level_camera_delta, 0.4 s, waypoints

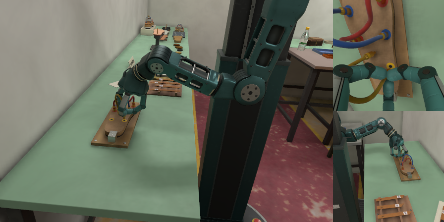R -117 400 732, -27 96 1, 67 20 -71, 5, tips 0 -12 137, 5 3 137, -13 7 137. Base. Camera 458, 3 46 89, 100 -6 0

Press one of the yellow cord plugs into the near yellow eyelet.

R500503501507487502495t500505497i494496495m506497496 B500500500
